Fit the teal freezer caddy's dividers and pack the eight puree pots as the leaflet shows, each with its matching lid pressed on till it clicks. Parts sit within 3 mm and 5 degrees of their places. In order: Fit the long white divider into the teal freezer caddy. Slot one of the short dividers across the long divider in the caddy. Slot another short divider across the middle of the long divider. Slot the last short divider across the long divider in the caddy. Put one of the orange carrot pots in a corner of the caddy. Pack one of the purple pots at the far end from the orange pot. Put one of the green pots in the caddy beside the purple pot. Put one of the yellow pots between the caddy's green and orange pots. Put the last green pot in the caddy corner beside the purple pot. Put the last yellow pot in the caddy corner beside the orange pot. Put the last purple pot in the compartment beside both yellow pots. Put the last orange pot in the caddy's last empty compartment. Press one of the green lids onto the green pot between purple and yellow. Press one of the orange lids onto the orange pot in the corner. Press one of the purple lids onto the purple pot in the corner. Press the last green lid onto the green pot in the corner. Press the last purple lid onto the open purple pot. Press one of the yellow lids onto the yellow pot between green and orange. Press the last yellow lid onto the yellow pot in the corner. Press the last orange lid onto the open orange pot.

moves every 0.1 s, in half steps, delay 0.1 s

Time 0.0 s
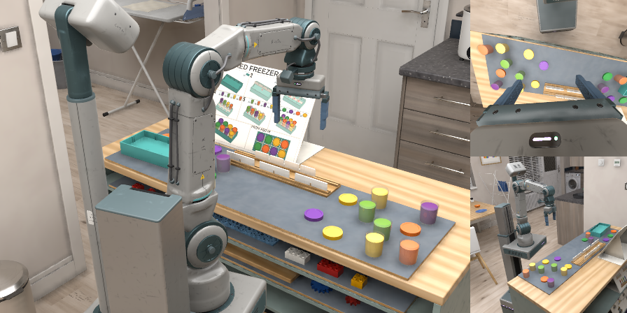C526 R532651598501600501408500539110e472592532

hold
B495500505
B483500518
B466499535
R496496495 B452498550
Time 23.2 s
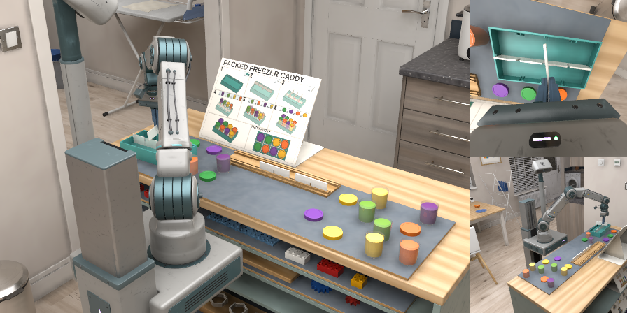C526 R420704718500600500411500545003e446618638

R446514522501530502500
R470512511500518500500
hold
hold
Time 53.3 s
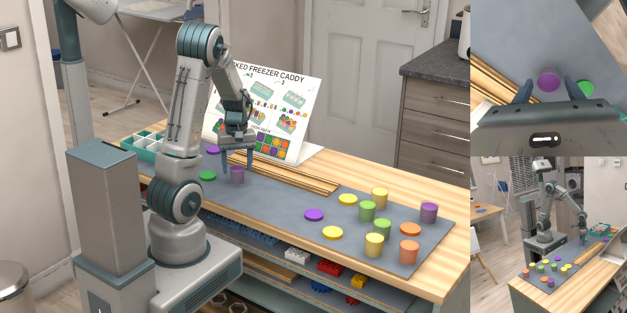C526 R491716659500600500402500483065e471597598

hold
R500500500
hold
hold
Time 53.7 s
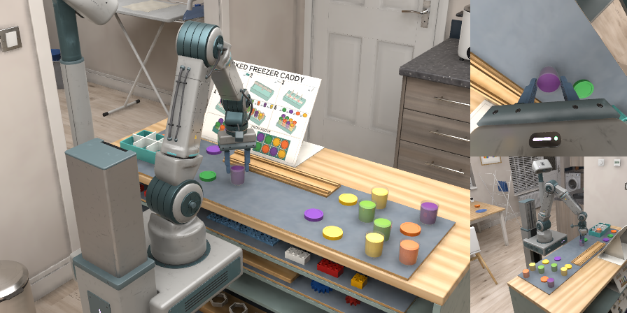C526 R491716659500600500402500483047e472597598

hold
R500492500
R495482502
R476462520
R451446542
R430444560
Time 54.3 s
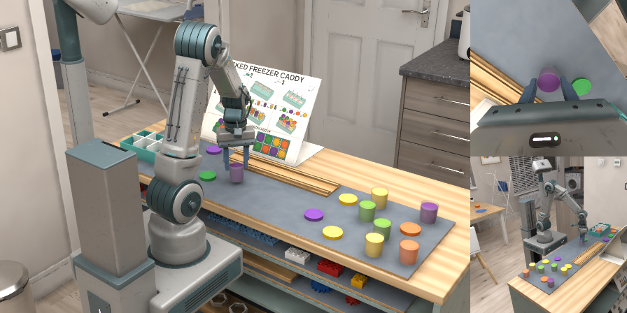C526 R488711662500600500401500483047e468596596

R420452566
R417458570500500500500
R417460570
R415460571502500499500
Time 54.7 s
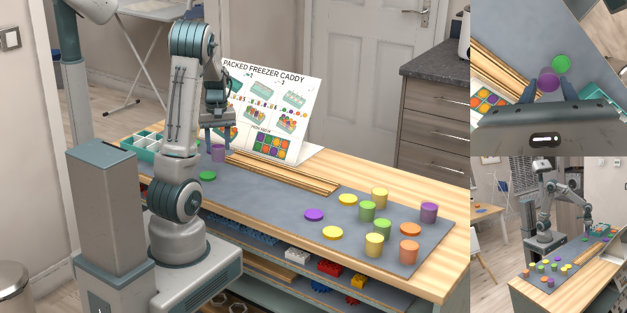C526 R472701675500600500402500483047e466597601

R415462571e499516542
R414468573e499520553
R414476573
R411488575
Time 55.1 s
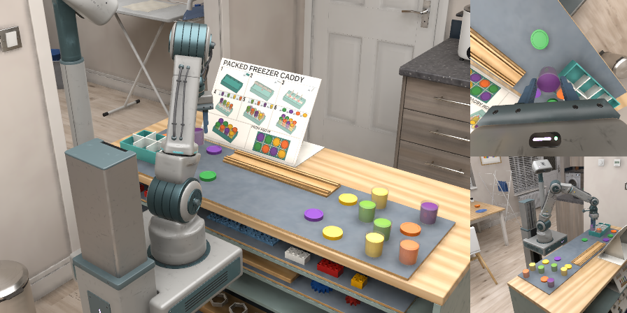C526 R454694690500600500401500483047e465601611

R411496575
R411502575
R411504575
R410510573
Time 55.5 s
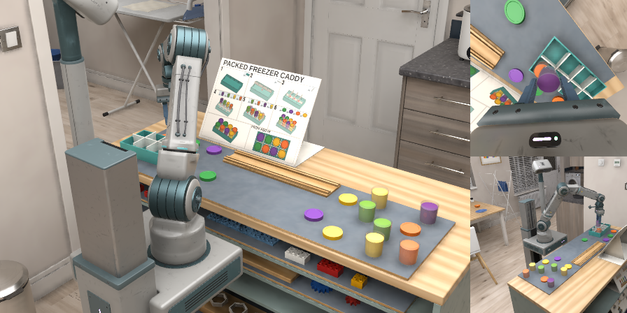C526 R436693705500600500401500483047e460610627

R413516574
R413522574
R415524571502500499500
R429524558
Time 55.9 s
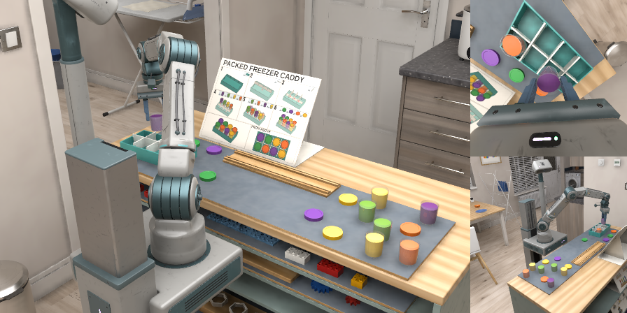C526 R418696721500600499401499483047e450623643

R448522541
R475514522
hold
hold
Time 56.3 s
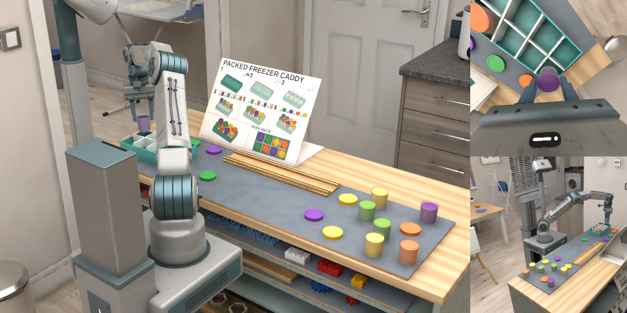C526 R409700728500600500401500483047e445630648

hold
hold
R499518498
R500534496
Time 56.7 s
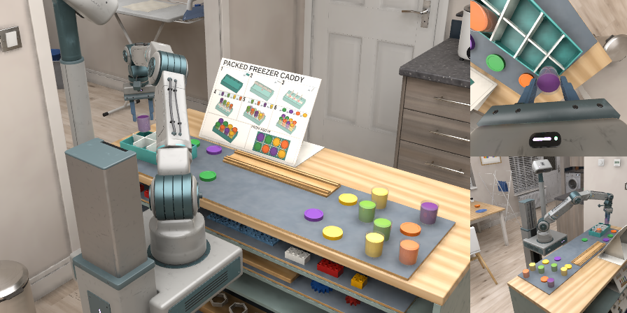C526 R409700728500600500401500483047e445630648

R500544496
R501536497
R499526498
R500516500
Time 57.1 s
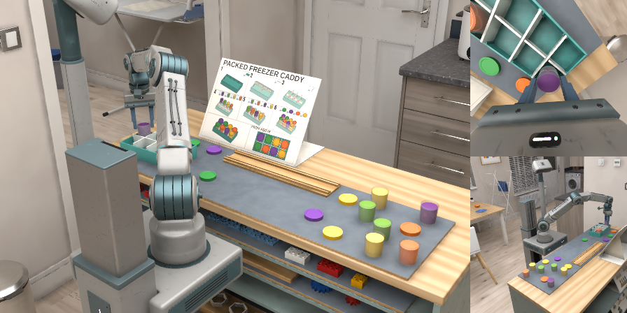C526 R409709727500600500401500483047e445631649

R500510500
R500506500500500500518
hold
hold
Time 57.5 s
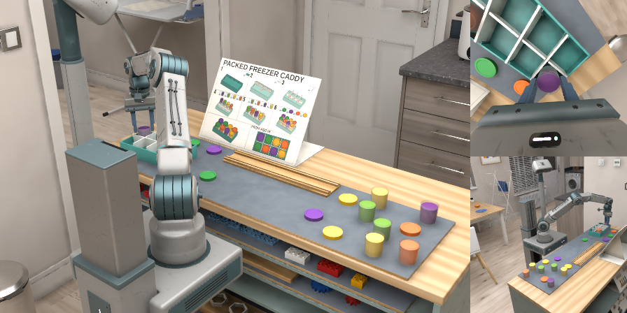C526 R409711727500600500401500483064e445632649

hold
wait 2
R502474499
R506452495
R531448475
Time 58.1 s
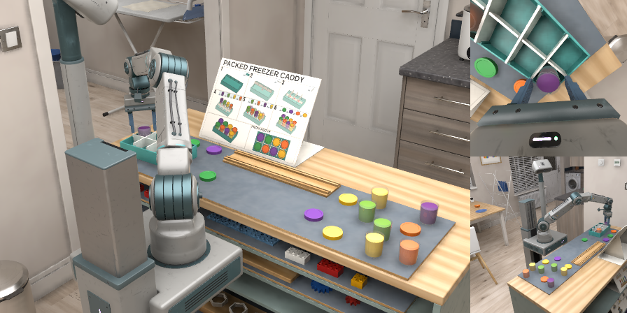C526 R409708727500600500401500483065e445630648

R562464453
R588480437
R596494431
R597502428
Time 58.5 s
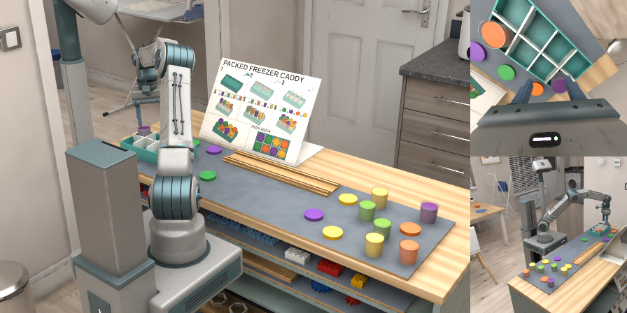C526 R422701718500600501401500483065e455617637

R597504428e552450435
R597502428
R597504428
R597504428498500501500
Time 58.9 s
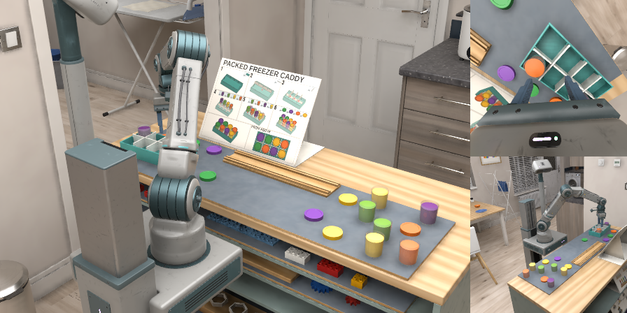C526 R442702703500600501401500483065e464607623

R597504428
R597504428
R595502429
R595502429
